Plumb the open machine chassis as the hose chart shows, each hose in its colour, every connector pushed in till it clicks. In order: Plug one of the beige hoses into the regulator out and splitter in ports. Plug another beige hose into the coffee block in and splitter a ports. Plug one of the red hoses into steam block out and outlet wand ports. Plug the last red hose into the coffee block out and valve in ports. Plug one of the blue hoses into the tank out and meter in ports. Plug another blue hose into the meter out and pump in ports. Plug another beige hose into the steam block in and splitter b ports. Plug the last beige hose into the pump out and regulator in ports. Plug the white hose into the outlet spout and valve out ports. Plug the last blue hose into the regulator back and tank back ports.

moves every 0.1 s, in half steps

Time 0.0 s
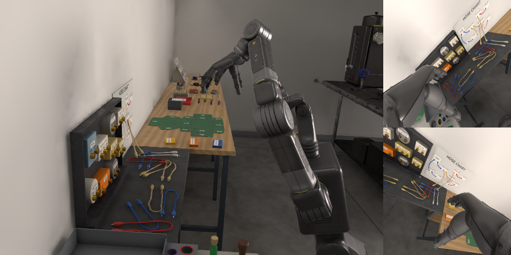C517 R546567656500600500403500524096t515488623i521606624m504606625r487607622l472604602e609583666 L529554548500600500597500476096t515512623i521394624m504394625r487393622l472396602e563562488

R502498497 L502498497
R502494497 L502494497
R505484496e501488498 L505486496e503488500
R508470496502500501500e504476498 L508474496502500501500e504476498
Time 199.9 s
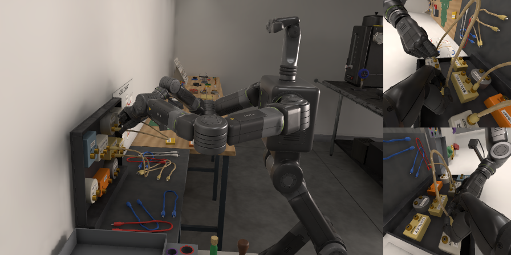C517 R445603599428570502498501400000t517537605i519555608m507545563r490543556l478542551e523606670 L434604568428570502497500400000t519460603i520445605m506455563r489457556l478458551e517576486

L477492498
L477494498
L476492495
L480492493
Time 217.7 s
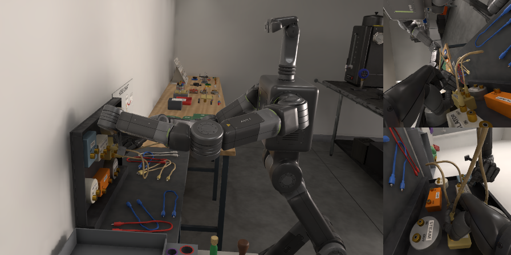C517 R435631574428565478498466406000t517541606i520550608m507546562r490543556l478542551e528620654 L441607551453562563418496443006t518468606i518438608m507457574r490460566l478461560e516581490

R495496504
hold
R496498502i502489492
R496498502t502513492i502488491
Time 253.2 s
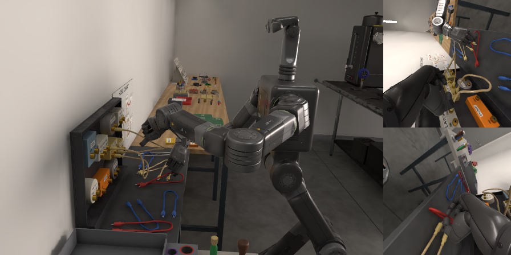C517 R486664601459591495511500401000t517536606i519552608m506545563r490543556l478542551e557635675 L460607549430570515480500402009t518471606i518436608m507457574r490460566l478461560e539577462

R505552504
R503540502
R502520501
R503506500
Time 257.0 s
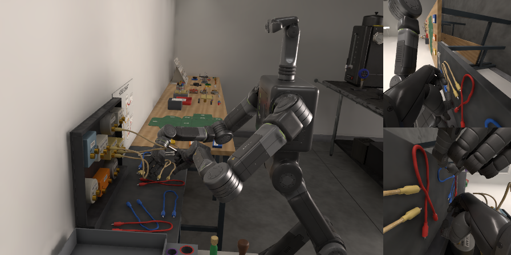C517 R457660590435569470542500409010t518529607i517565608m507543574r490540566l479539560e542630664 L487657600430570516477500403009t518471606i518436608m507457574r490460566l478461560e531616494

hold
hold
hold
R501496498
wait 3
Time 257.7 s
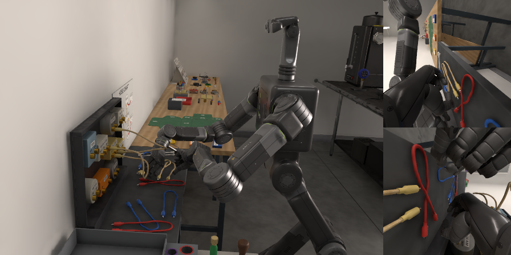C517 R457660590435569470542500409010t518529607i517565608m507543574r490540566l479539560e542630664 L487657600430570517477500403009t518471606i518436608m507457574r490460566l478461560e531616494

R503498500500504500500 L500498480
R504496498499510502500 L500498460
R505496496499512502500 L500498450
R505496496502512501500 L502498454
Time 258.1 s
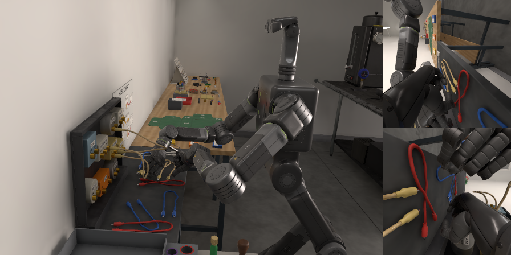C517 R457659590433569473537500407010t518529607i517565608m507543574r490540566l479539560e544631664 L487657594430570516477500403009t518471606i518436608m507457574r490460566l478461560e532614488

R504498498 L501498471
hold
hold
hold
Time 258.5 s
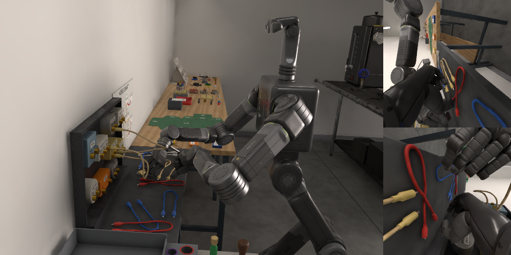C517 R458659590432569476534501406010t518529607i517565608m507543574r490540566l479539560e544632664 L487657590430570517477500403009t518471606i518436608m507457574r490460566l478461560e534613485

hold
R498514496502506501500
R494530495506512502500
R494538495509518502500
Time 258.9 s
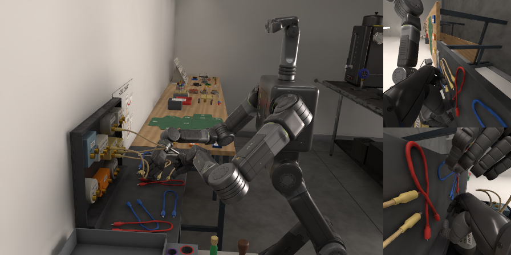C517 R457663590431569480530502405010t518529607i517565608m507543574r490540566l479539560e545633663 L487657590430570517477500403009t518471606i518436608m507457574r490460566l478461560e534613485

R495532496510522503500
R500528497510520503500
R501522498509516502500
R502518501506512502500
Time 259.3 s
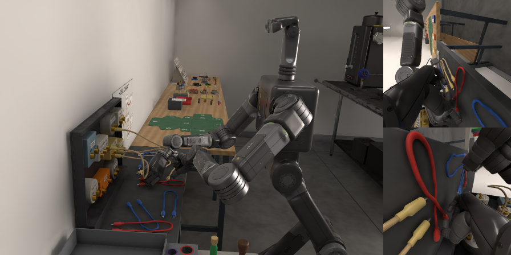C517 R456669590428569494517509402010t518529607i517565608m507543574r490540566l479539560e547635660 L487657590430570517477500403009t518471606i518436608m507457574r490460566l478461560e534613485

R503516500504508501500
R502512501
R502512501502502501500
Ri500501500
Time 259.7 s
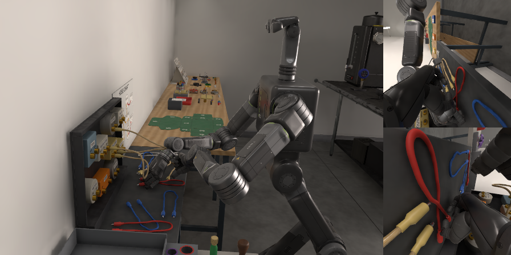C517 R456671589427569498513511401009t517529607i518564607m507543574r490540566l479539560e548636658 L487657590430570517477500403009t518471606i518436608m507457574r490460566l478461560e534613485

R502512504
hold
L500498500
hold
Rt500505500i500497502
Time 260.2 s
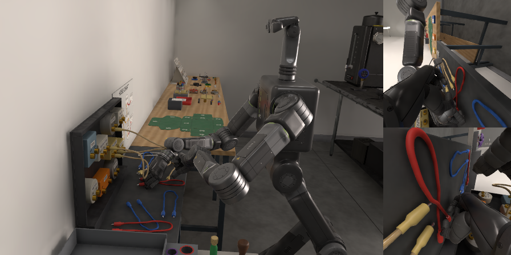C517 R456671589427568498513511401009t517529607i518564606m507543574r490540566l479539560e548636658 L487657590430570517477500403009t518471606i518436608m507457574r490460566l478461560e534613485

hold
Ri500496501
Rt501503500i501495501
hold
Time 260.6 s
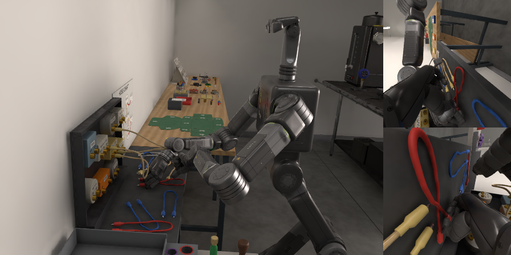C517 R456671589427568498513511401003t517534607i518561608m507543574r490540566l479539560e548636658 L487657590430570517477500403009t518471606i518436608m507457574r490460566l478461560e534613485

Ri500495500
Rt500497500i501495500
Rt500500498i501497498
Rt501507495i502493496m500500497r500500497l500501498
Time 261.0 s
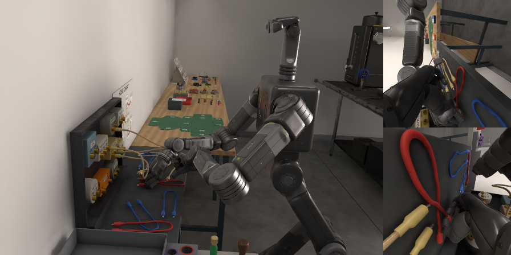C517 R456671589427568498513511401002t518533607i518558607m507543574r490540566l479539560e548636658 L487657590430570517477500403009t518471606i518436608m507457574r490460566l478461560e534613485

Rt502514492i503488493l500500497
R504498508t501514493i502488494m500500497r500500497l501500497
R509478514t501512494i500488494m500500497r500500497l501500498
R511464528502508497500m500500497r500500497l501501498e510502513
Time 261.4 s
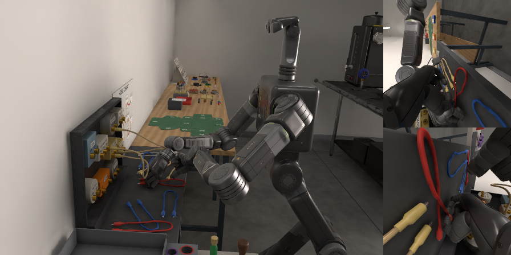C517 R456669590428569498513511401000t517538604i522555606m507544571r490540563l479539556e548636659 L487657590430570517477500403009t518471606i518436608m507457574r490460566l478461560e534613485

R512454541500520500500t502510495i499490495m500500497r500500497l500500498
R518470546497530500500t502506498i499494497m500500497r500500497l500500498
R519482549497534500500t502505499i498495498m500500497l500500498
R517488547496534499500i498494497m500500497r500501497l500501498
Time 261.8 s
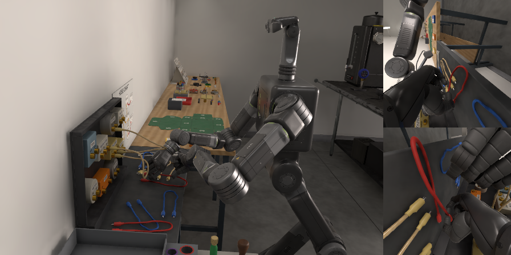C517 R459663599429569511495510401000t517538605i521555607m507544566r490540559l479540554e554639661 L487657590430570517477500403009t518471606i518436608m507457574r490460566l478461560e534613485

R517494545494534501500i499494497m500500497l500501498
R516498542496534502500m500501498
R515498541497534500500m500501498r500501499l500501499
R515500541497534500500m500501499
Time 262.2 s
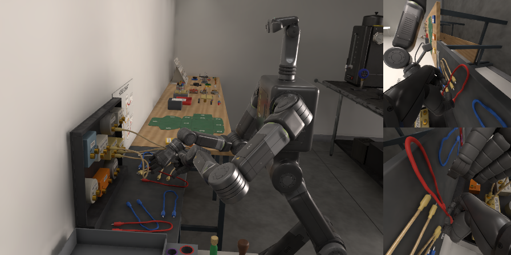C517 R462662609433570525471506405000t517537605i519555607m507544563r490541557l478541552e563643660 L487657590430570517477500403009t518471606i518436608m507457574r490460566l478461560e534613485

R515502541496536502500
R516502542496536502500r499501499
R517504545496534502500
R517506550498534503500t501506497r499502499e534508495 L492498504
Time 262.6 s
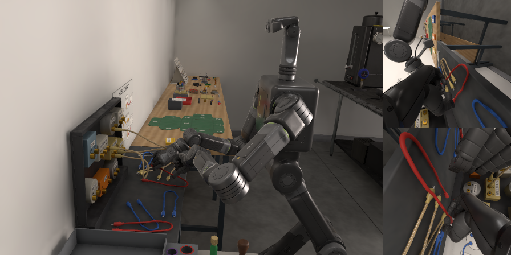C517 R465663618440570539448503415000t517537605i519555607m507545563r490542556l478541551e571646655 L487657590430570517477500403009t518471606i518436608m507457574r490460566l478461560e534613485

R520508554498534503500e532506504 L476496512
R520506557499526502500e531504508 L458496523
R520508554500514500500 L441496529500498500500
R513506540500504500500 L429494535500496500500
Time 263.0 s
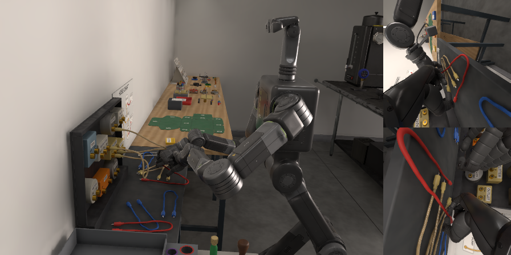C517 R470665630447570548434501425000t517537605i519555607m507545563r489543556l478542551e578647657 L479657594430570516477500403009t518471606i518436608m507457574r490460566l478461560e529611490

R507504520 L423496537500494500500
L423500537500494500500
L427504535502494501500
L437508528
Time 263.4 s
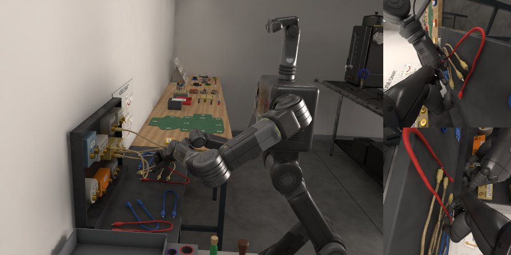C517 R470665633447570548433501425000t517537605i519555607m507545563r489543556l478542551e579647659 L463657602429570513481500402009t518471606i518436608m507457574r490460566l478461560e521608501

L455514521
L472514511
hold
L498500499
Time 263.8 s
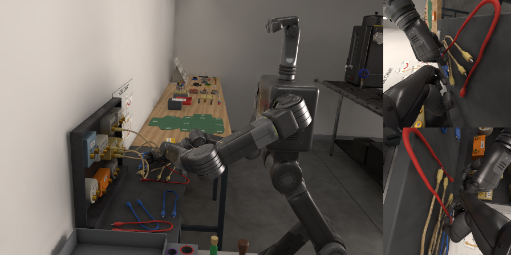C517 R470665633447570548433501425000t517537605i519555607m507545563r489543556l478542551e579647659 L456660605429569513482500402009t518471606i518436608m507457574r490460566l478461560e518606507

L503498500500498500500
hold
hold
hold
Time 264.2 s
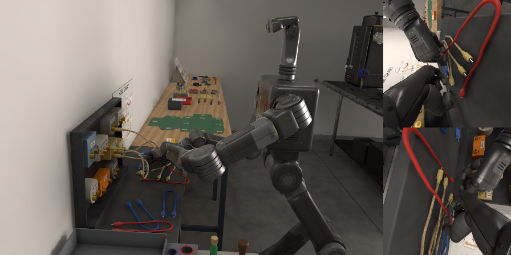C517 R470665633447570548433501425000t517537605i519555607m507545563r489543556l478542551e579647659 L456660605429569513483500402009t518471606i518436608m507457574r490460566l478461560e518607508

L504518491500494500500
L508538483500486500500
L508544483500482500500
L504536491500480500500
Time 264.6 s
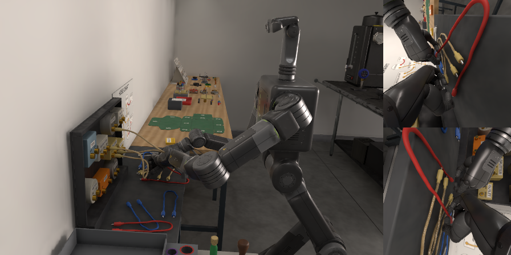C517 R470665633447570548433501425000t517537605i519555607m507545563r489543556l478542551e579647659 L457666602429570507490500400009t518471606i518436608m507457574r490460566l478461560e523614508

L502530497499484502500
L503526500499488502500
L501518498
L501514498
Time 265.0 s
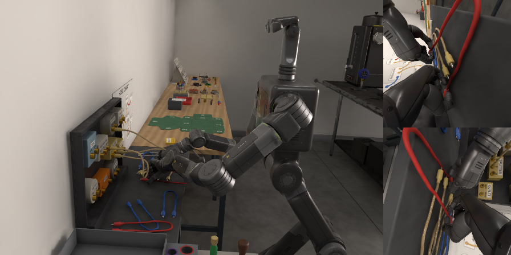C517 R470665633447570548433501425000t517537605i519555607m507545563r489543556l478542551e579647659 L457671602428569501499500400009t517471606i518436607m507457574r490460566l478461560e527621511

hold
Li500499501
Lt501500501
hold
Li500498501
Lt501496501i501504501
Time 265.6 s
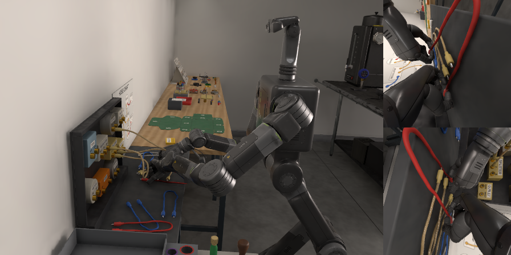C517 R471665632447570548434501425000t517537605i519555607m507545563r489543556l478542551e579647659 L457671601428569501499500400009t517470606i518436607m507457574r490460566l478461560e527621511

hold
L501512498t501496501
Li500505500
Li500505500
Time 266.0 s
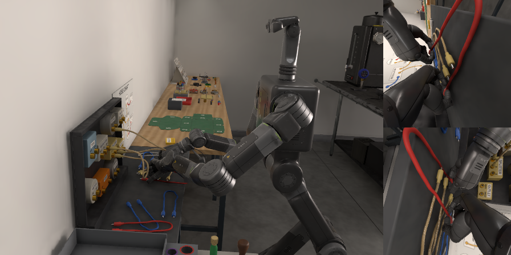C517 R471665633447570548433501425000t517537605i519555607m507545563r489543556l478542551e579647659 L457671602428569501499501400003t517466606i518439608m507457574r490460566l478461560e527621511

Lt501498500
Lt501498500i501505500
Lt501497500
Li501505500
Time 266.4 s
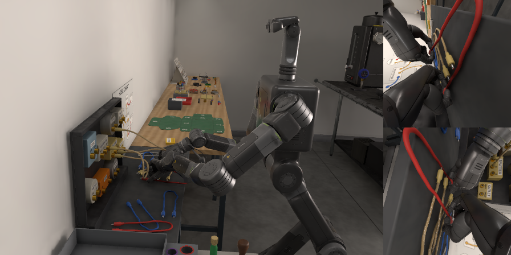C517 R471665633447570548433501425000t517537605i519555607m507545563r489543556l478542551e579647659 L457671602428569501499501400000t517464606i519442608m507457574r490460566l478461560e527621511

Lt501502500
Lt501499499i500503499
Lt501492496i501508496m500500498r500500498l501500498
Lt502486492i503513492m500500497r500500497l501500497
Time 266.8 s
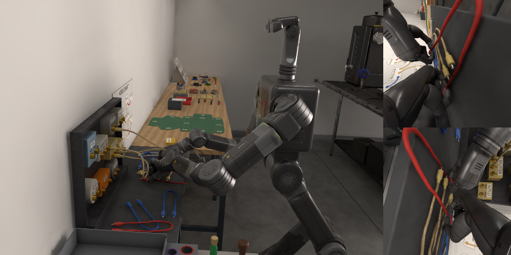C517 R471665633447570548433501425000t517537605i519555607m507545563r489543556l478542551e579647659 L457671602428569501499501400000t517463606i519443607m507457573r490460565l479461559e527621511

Lt502486492i503514492m500500497
R494490498500498500500 L502498491m500500497r500500497l501500497
R484478495500494500500 L500472490493500500500m500500497r500500497
R474470491500486500500 L494452488486500499500t502486492m500500497r500500497l500500498
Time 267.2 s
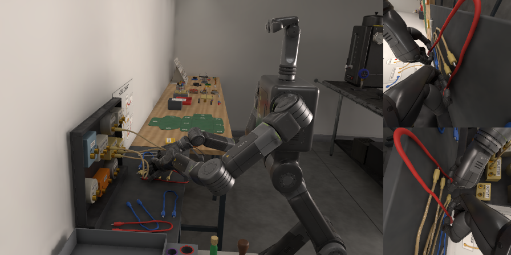C517 R468663632446570546436501423000t517537605i519555607m507545563r489543556l478542551e577646660 L457668601428569499499497400000t517463606i519444608m507457569r490460561l480461555e526620510

R468472489500476500500 L490446483476500499500t502487492i503513492m500500497r500500497l500500498
R467476491500468500500 L488456476467500501500t501491495i502510495m500500497l500500498
R469480492500464500500t502507497i502493496 L487466473464502501500t501494497i501507497m500500497r500499497l500499498
R470482490499464502500 L487476470463502500500m500500497l500499498
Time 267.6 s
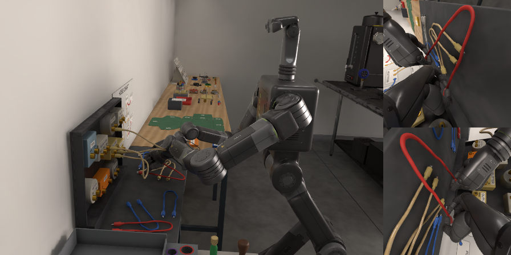C517 R461658630437570533454501411000t517538605i519555607m507545563r489543556l478542551e568641669 L454660595428567484499475403000t518463606i519444608m507456565r491459558l479460553e520611510

R473486490499464502500t502508496i502491495 L487482468463500500500t501493497m500499498
R472486491499464502500t502510495i501490494 L485484466463500500500r499499499l500499499
R470486490500464500500t502511494i501489493 L483488465464500501500m500499499
R468484489500464500500t502513493i500488492 L480488463464500501500i502507496r499499499l500499499
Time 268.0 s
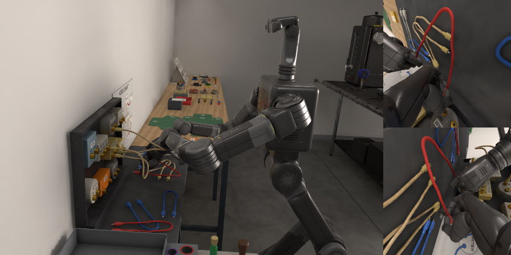C517 R454656627430570516478501402000t517538605i519555607m507545563r489543556l478542551e559633679 L450657588427560467499451413000t518463606i518444608m507455563r490458557l478459551e515603514

R466484489498464499500t502514492i501486491e451462519 L476490462466500499500r500498499
R463484490497470500500i503486492 L469490465471500499500
R462484487499480502500t502512494i502488493 L464492471480500500500
R470486487499490502500t502508497i501492496m500500499 L469492482
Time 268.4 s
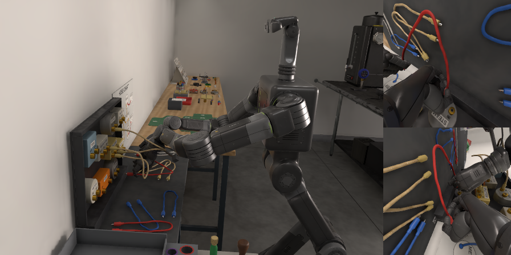C517 R446653625428569503496500400000t517538605i519555607m507545563r489543556l478542551e549626681 L443655581428553456499435424000t518463606i520444608m507455563r490457556l478458551e512599518

R486490492t501506498i501494497 L484496491
L498498496
Ri501493496
Rm500500501
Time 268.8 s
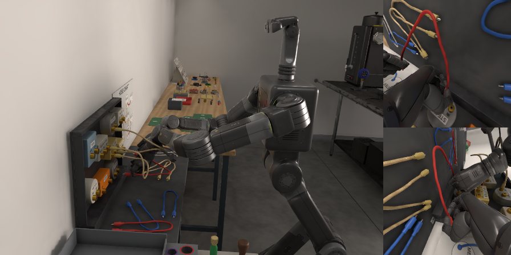C517 R445653624428569502497500400000t517537606i519555608m507545562r489543556l478542551e547626680 L442655581428553456499436424000t518463606i520444608m507455563r490457556l478458551e512598518

R501498498
L501498498
R501498496
R501500496 L502498497
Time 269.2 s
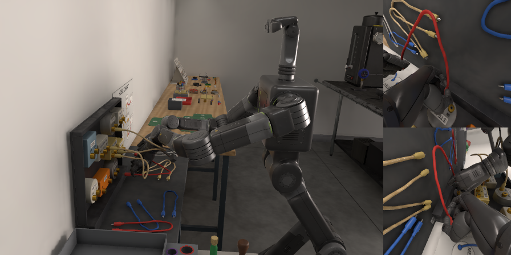C517 R445653624428569502497500400000t517537606i520555608m507545563r489543556l478542551e547626679 L442655581428553456499436424000t518463606i520444608m507455563r490457556l478458551e512598518

hold
hold
hold
L495484506500502500500
L490474513
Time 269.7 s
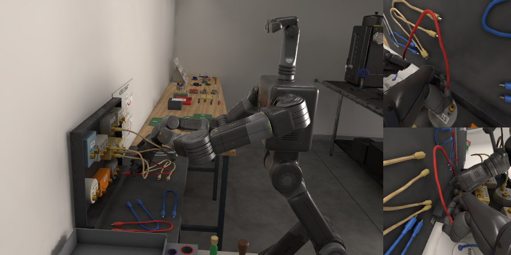C517 R445653624428569502497500400000t517537606i520555608m507545563r489543556l478542551e547626679 L441654581427553457498436424000t518463606i520444608m507455563r490457556l478458551e512598518

L492478511
L496490505
L498496499
hold
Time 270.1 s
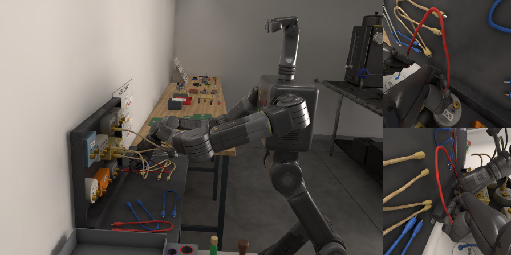C517 R445653624428569502497500400000t517537606i520555608m507545563r489543556l478542551e547626679 L440652583427553457498436424000t518463606i520444608m507455563r490457556l478458551e511596520

hold
L500498497
L498496496499500502500
L495496496
L494496498
